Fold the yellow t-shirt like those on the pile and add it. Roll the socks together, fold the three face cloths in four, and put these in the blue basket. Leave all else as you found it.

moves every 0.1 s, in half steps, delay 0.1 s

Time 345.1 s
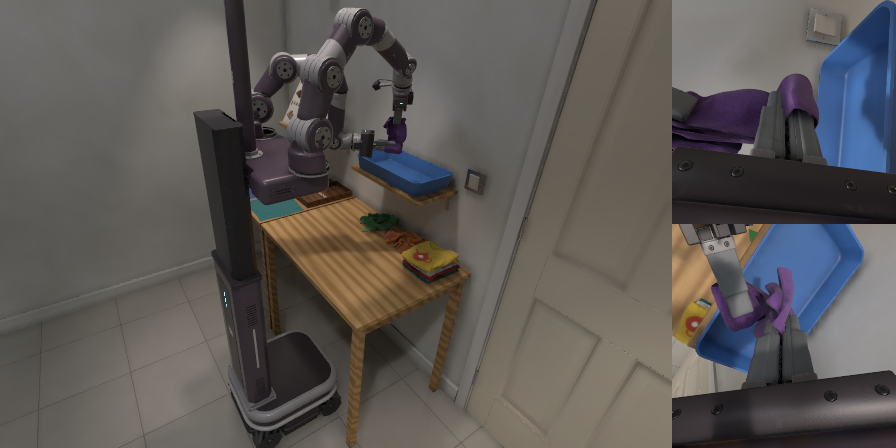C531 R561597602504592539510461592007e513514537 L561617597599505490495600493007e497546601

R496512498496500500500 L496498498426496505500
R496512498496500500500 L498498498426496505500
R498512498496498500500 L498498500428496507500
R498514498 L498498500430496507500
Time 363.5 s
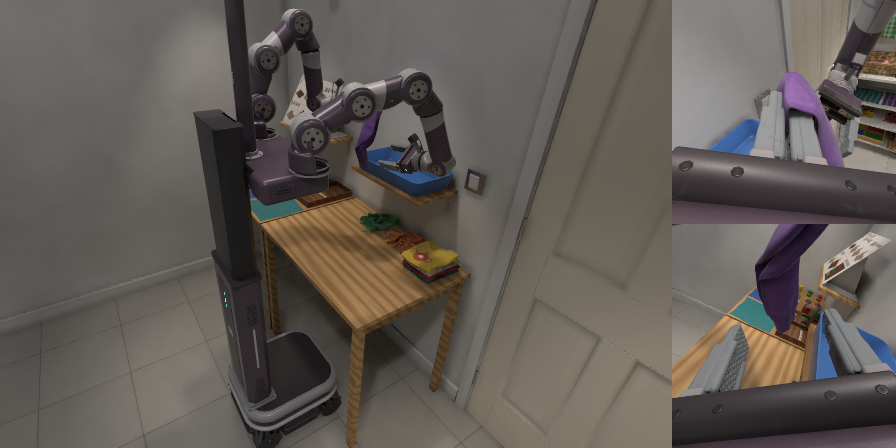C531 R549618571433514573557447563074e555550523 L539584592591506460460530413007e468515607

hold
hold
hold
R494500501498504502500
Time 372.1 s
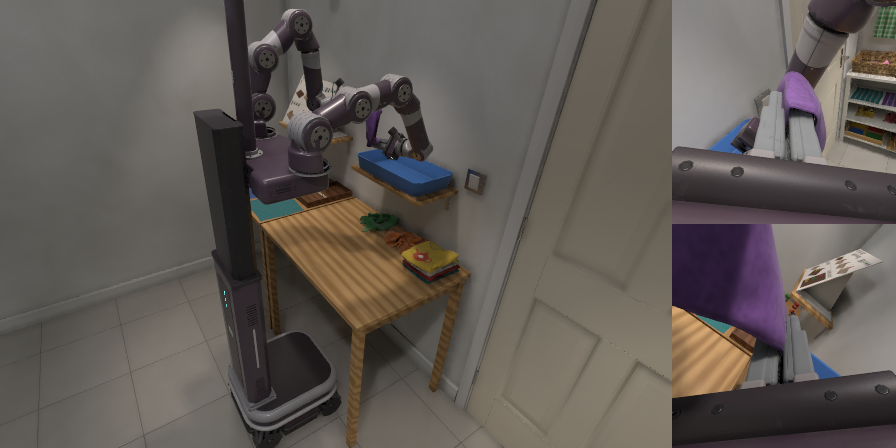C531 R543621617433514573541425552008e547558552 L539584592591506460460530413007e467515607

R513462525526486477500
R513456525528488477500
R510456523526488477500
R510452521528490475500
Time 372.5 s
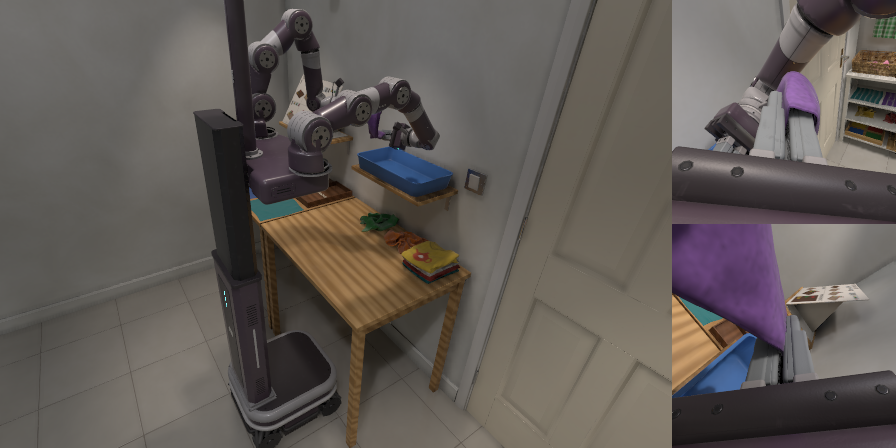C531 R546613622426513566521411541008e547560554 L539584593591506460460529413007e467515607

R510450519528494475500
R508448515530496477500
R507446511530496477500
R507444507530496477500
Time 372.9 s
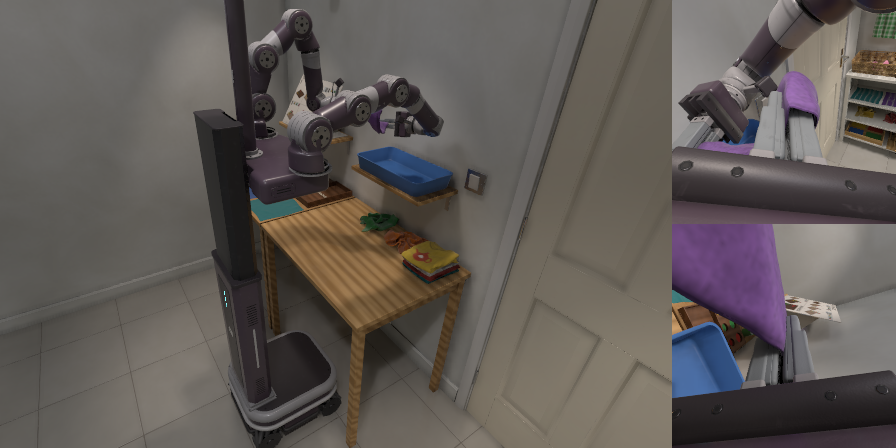C531 R549603627425514564501403523008e546558555 L539584593591506460460530413007e467515607

R505448506526496477500
R502468502517498486500
hold
hold
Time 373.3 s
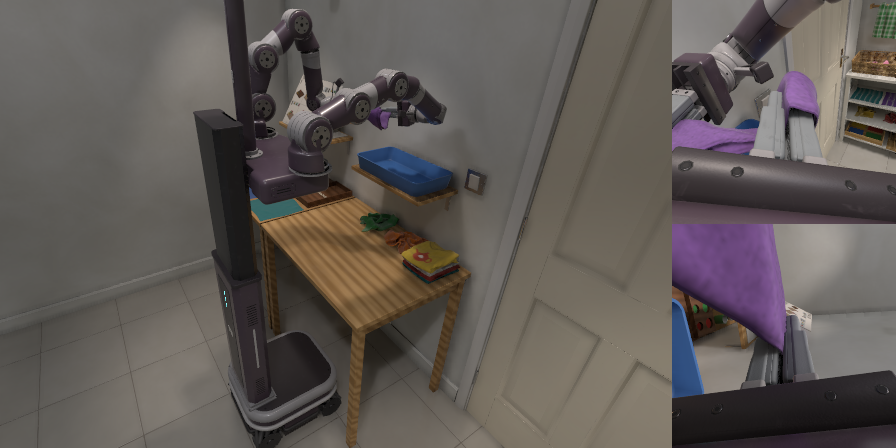C531 R551593629425514565486401505008e544554554 L538584592591506460460530413007e467515607

hold
hold
R498476498511496489500
R498452496522494478500
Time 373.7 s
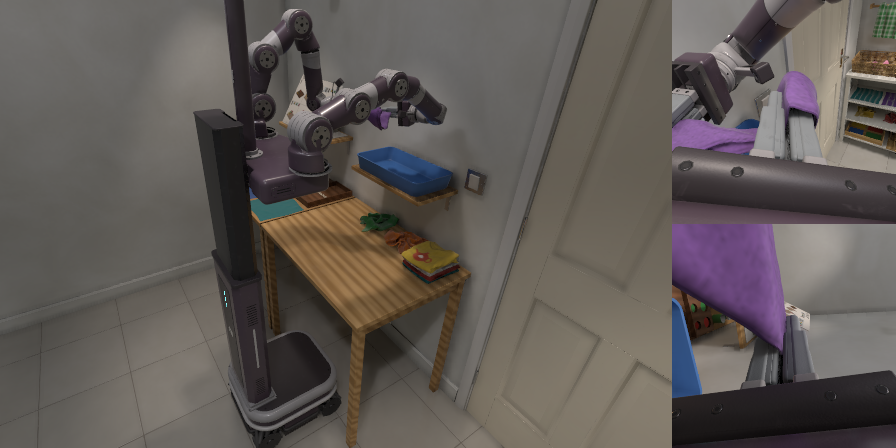C531 R551593629425513565486401504008e545554554 L539584593591506460460530413007e467515607

R497444494525494473500
R499444490525494471500
R499446488525494471500
R497450486525494471500
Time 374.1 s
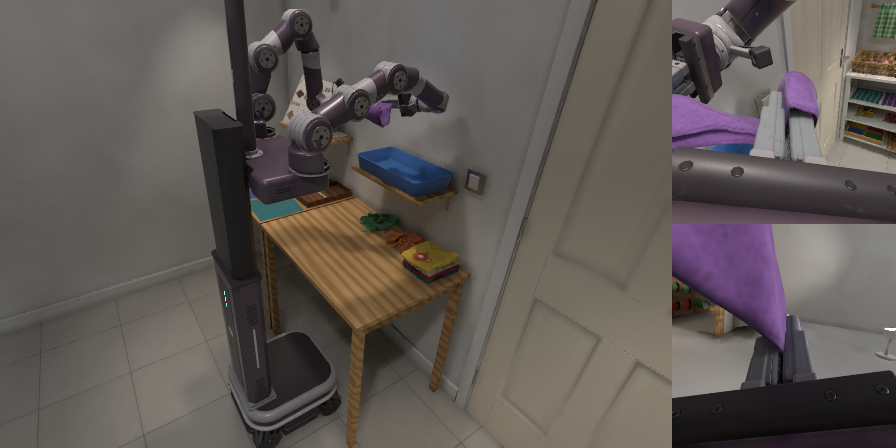C531 R551582628425516564468406486008e543548553 L538584593591506460460530413007e467515607

R494456482523494472500
R494460480523492472500
R492462481525492473500
R492462479525492473500
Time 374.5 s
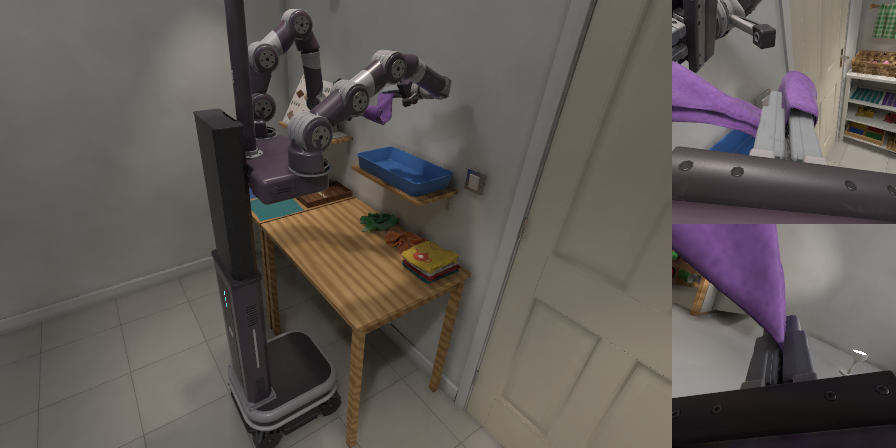C531 R551573624426521564450420468008e540540549 L539584593591506460460530413007e467515607

R491464475523492472500
R489466473523490472500
R487470471523490472500
R487472469523490472500
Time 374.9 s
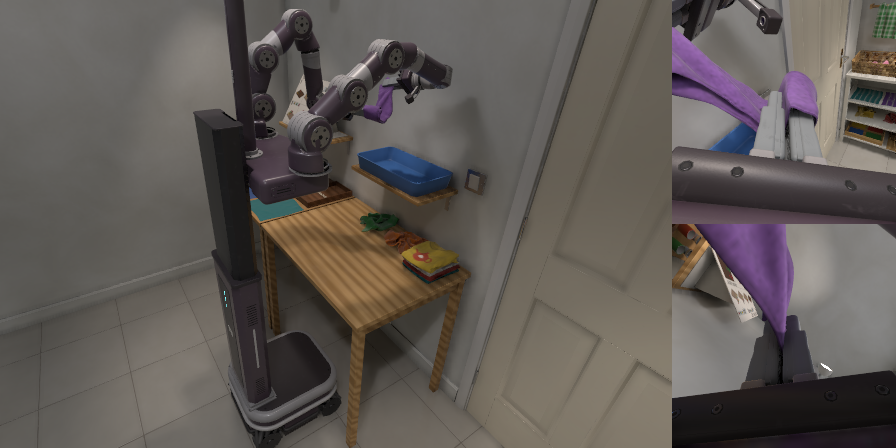C531 R549565620427524563437439451008e537532546 L539584593591505460460530413007e467515607

R487472467523488472500
R487474467523488474500
R486478465523488474500
R486480463523488472500
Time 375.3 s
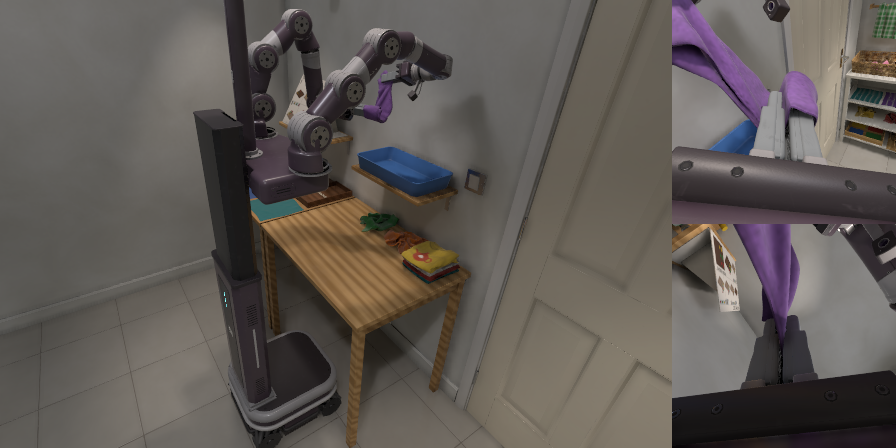C531 R547560613427528563431463437008e533525541 L539584592591505460460530413007e467515607

R484482461523488472500
R482484462523488474500
R482488462523488474500
R484490461523486474500
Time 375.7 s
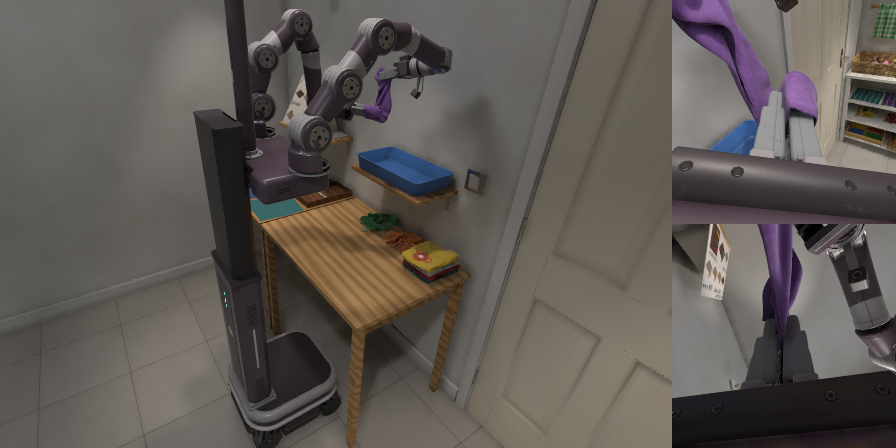C531 R544556605428532562432490427008e528519536 L539584592591505460460530413007e467515607

R484494461526486475500
R484498459526486475500
R482500460526486475500
R482500462526488477500
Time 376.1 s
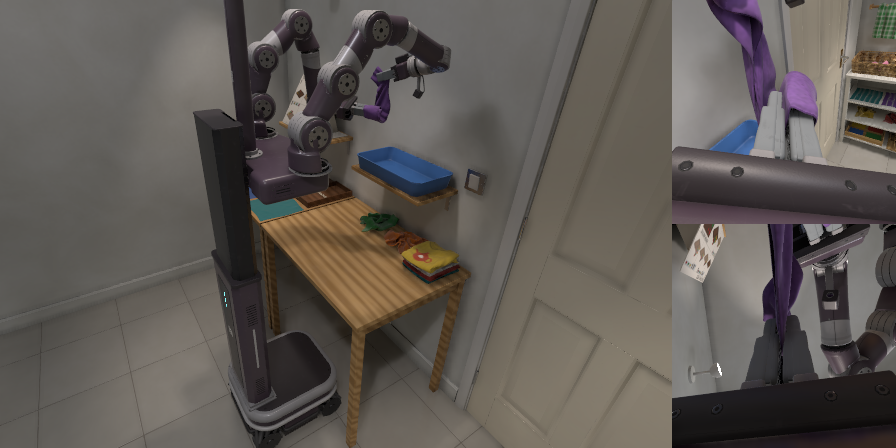C531 R540556597429534562440517422008e524514531 L539584592591505460460530413007e468515607

R487500469520490482500
R490500479513492489500
R495500490
hold
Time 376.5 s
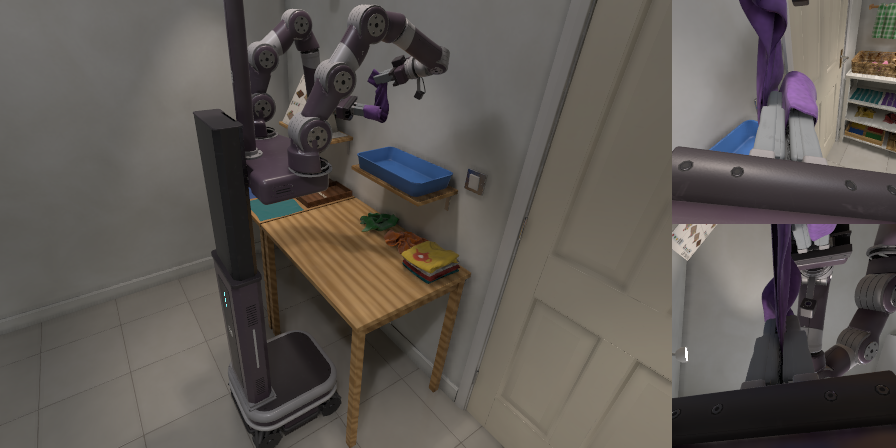C531 R538556591429533562449536422008e521511527 L539584592591505460460530413007e468515607

hold
hold
R498496496500500498500
hold
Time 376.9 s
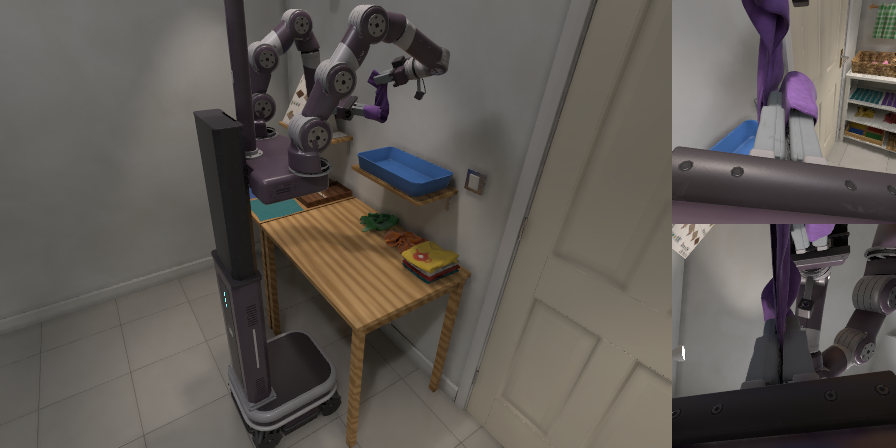C531 R538557591428533561450537422008e522512528 L539584592591505460460530413007e468515607

R495498494504498498500
R495500492507496493500
R493502487513494487500
R490506481518492482500
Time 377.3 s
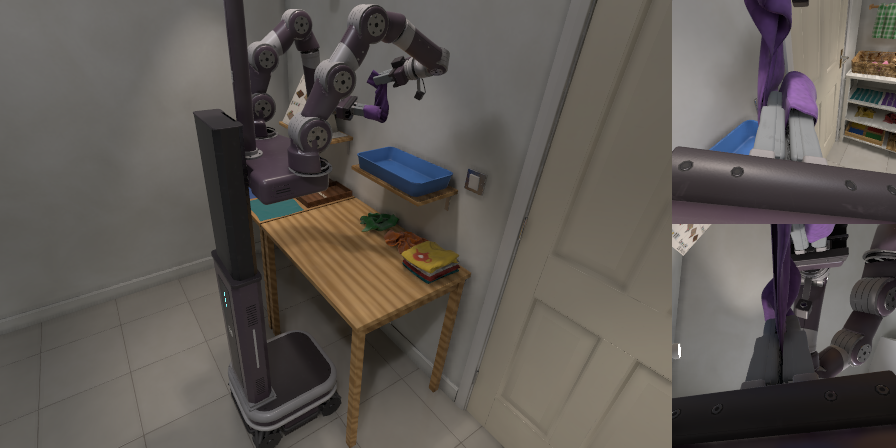C531 R537557590428533561452540422008e521511527 L539584592591505460460530413007e468515607

R488508477522488480500
R487510475526488477500
R490512477526488479500
R492512481526488481500
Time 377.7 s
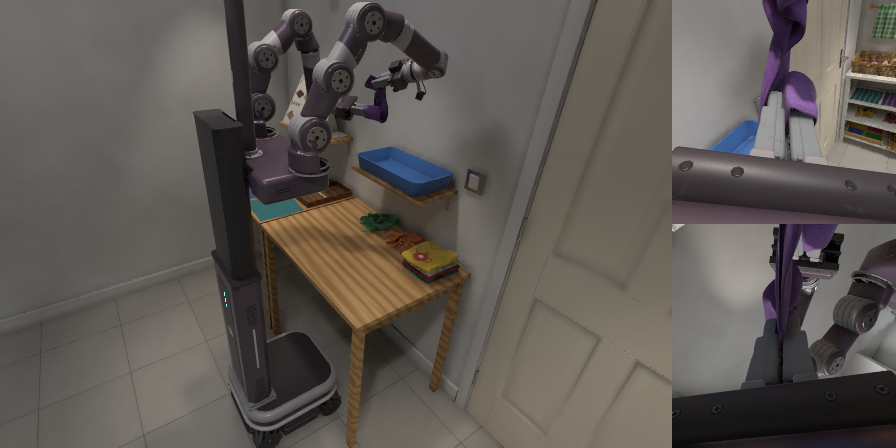C531 R535559586429534561465559427008e520510525 L539584592591505460460530413007e468515607

R492514481528488483500
R490514481528490483500
R490514483528490483500
R490516485528490481500
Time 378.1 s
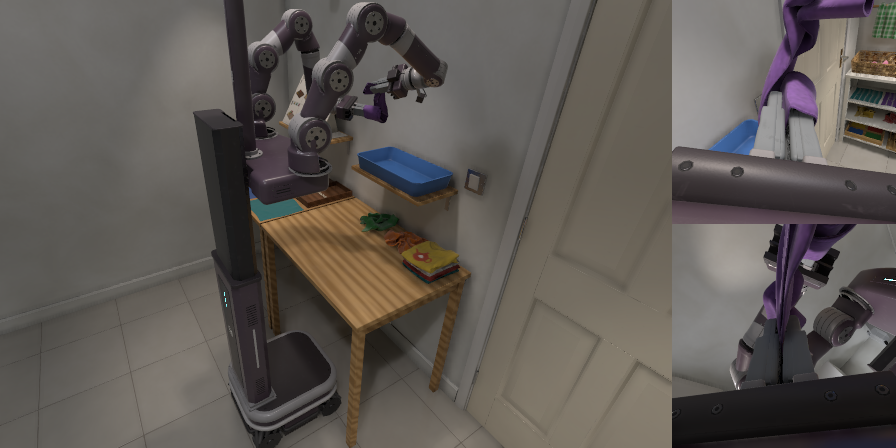C531 R534562582428530562480577439008e520510524 L539584592591505460460530413007e468515607

R490518485528490481500
R493520487528490481500
R493522489528490483500
R493522489528492483500
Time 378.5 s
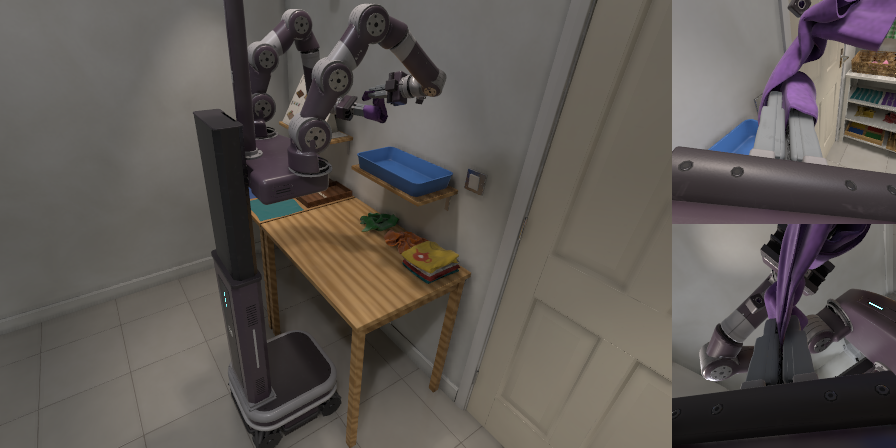C531 R532567579427526563495590457008e522511523 L539584592591506460460530413007e468515607

R495520490528492483500
R495520492528492481500
R493522495530492481500
R493524495530492481500
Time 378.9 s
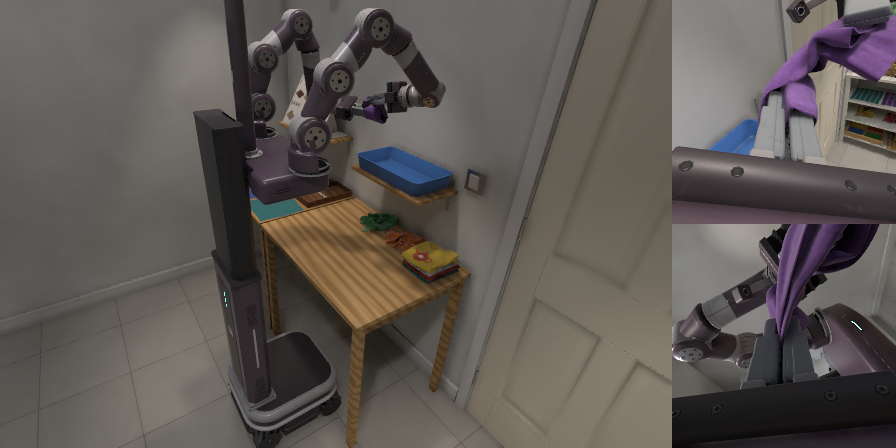C531 R532572577426522564510597478008e525514523 L539584592591506460460530413007e468515607

R496524496528494481500
R498524498528494483500
R498524500528494481500
R498524502528494481500
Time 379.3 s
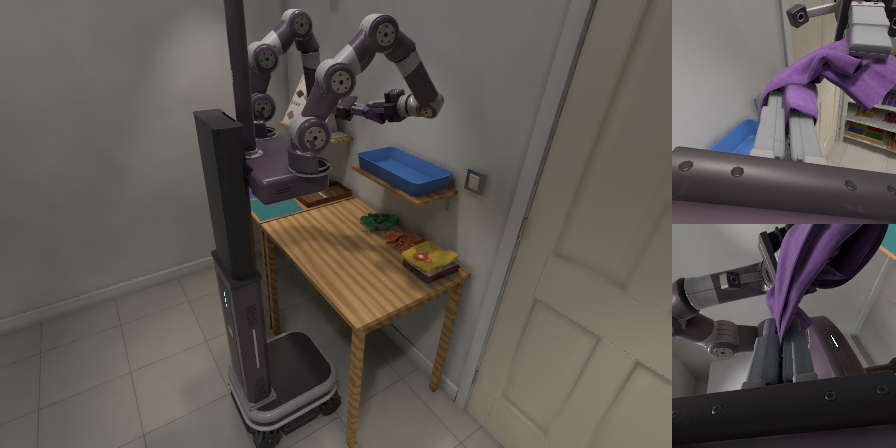C531 R531577576425517564523597501008e529517524 L539584592591506460460530413007e468515607

R498522504528494479500
R498518504528494479500
R498514502528496481500
R498512502530496481500
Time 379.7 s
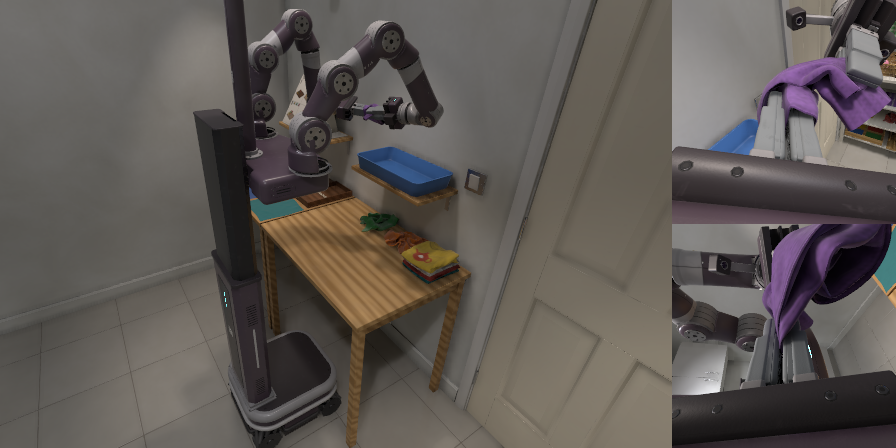C531 R531582577425515564537590523008e533521526 L539584592591506460460530413007e468515607

R498510504530496479500
R499508506528496481500
R501508506528496481500
R501508506528496479500
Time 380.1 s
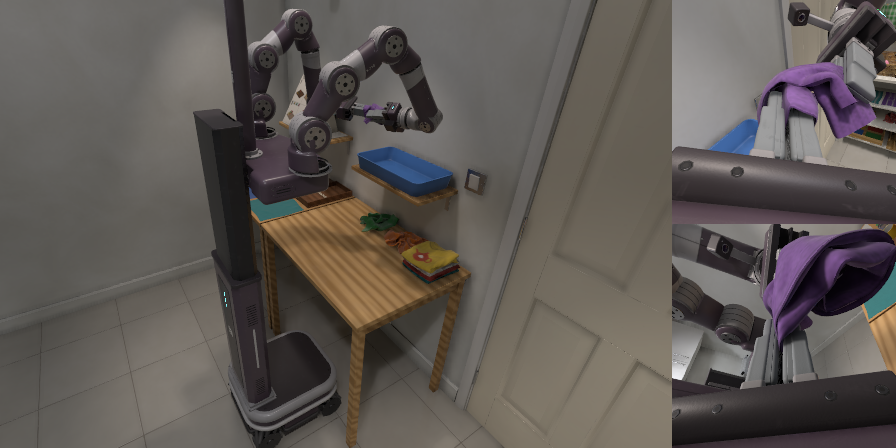C531 R532585578425511565548576543008e536524527 L539584592591506460460530413007e468515607

R501506506528496479500
R498506504528498481500
R499506506530498481500
R501504508530498481500
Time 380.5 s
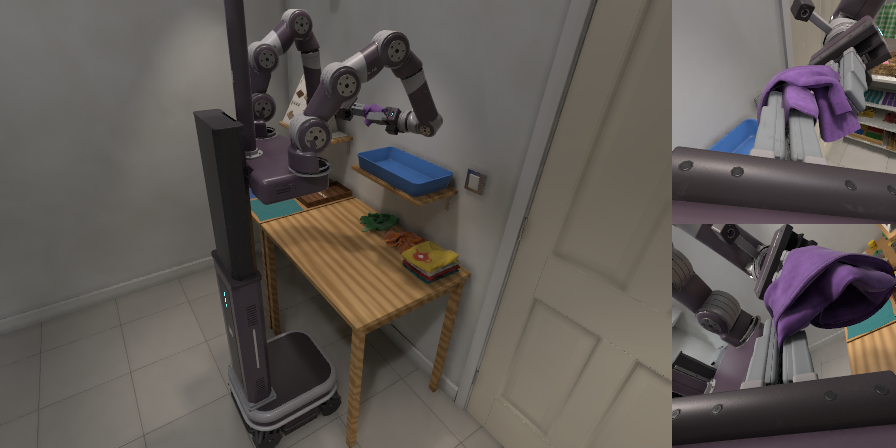C531 R532587579424509565557557559008e537527528 L539584592591506460460530413007e468515607

R501504508528498481500
R501504508528498481500
R501504506524498483500
R500502504517498488500
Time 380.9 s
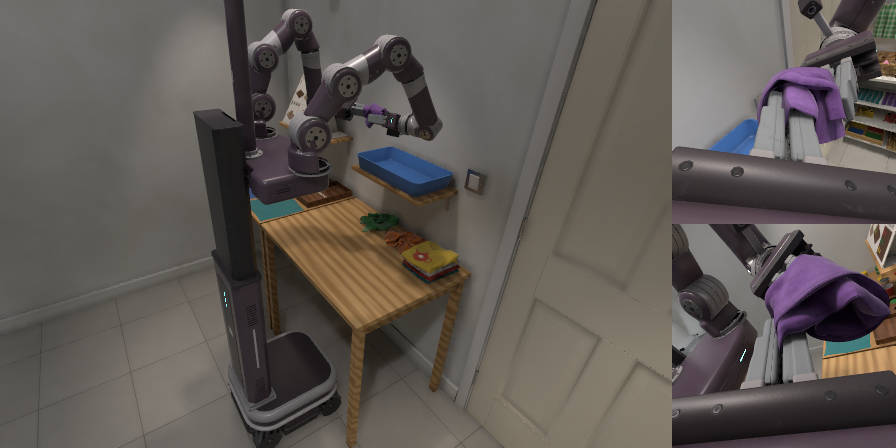C531 R533588581424505565563534570007e539529530 L539584592591506460460530413007e468515607

R498500502509500493500
hold
hold
hold
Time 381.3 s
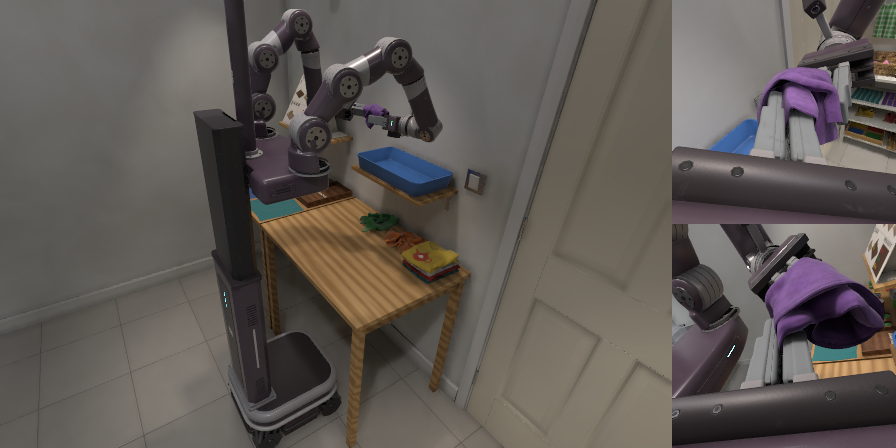C531 R533588582424504565564524573008e540530530 L539584592591506460460530413007e467515607

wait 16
R498498498502500498500
hold
R496500500504500498500
R496502500506500495500
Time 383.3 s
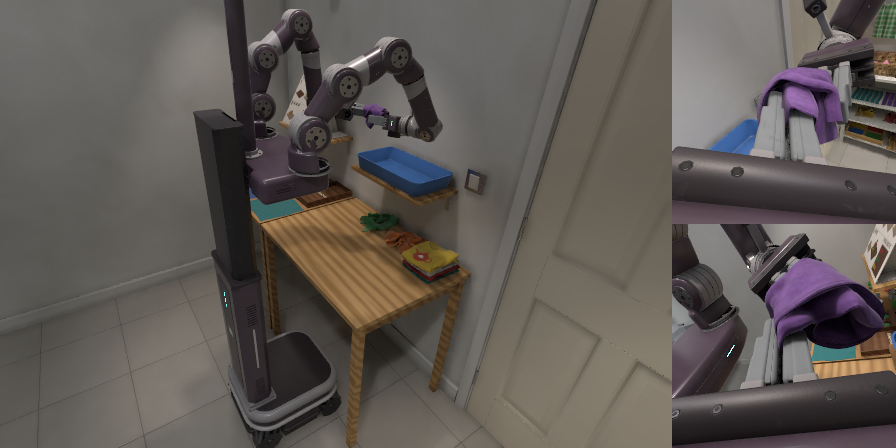C531 R533588582424504565564523573008e540530530 L539584592591506460460530413007e467515607

R496502500506500495500
R496502500506498495500
R496502500506498495500
R498502500506500495500
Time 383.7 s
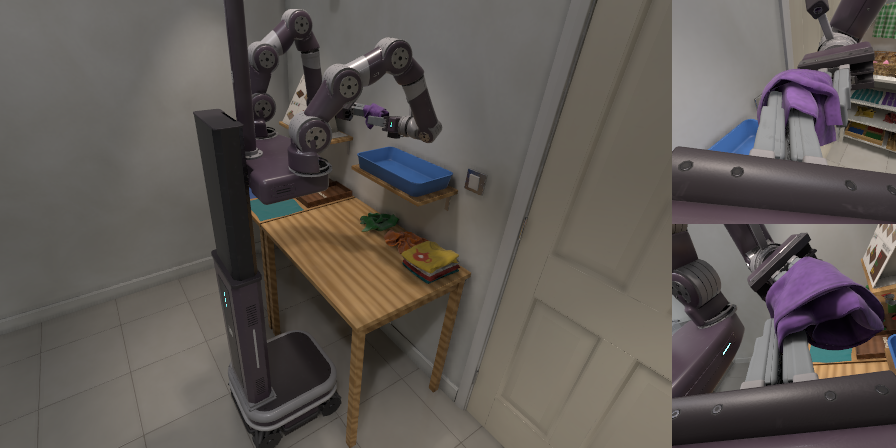C531 R533589582424504565564518574008e540531531 L539584592591506460460530413007e467515607

R498502500506500495500
R496502500506500495500
R496502500506500495500
R496502500505500493500
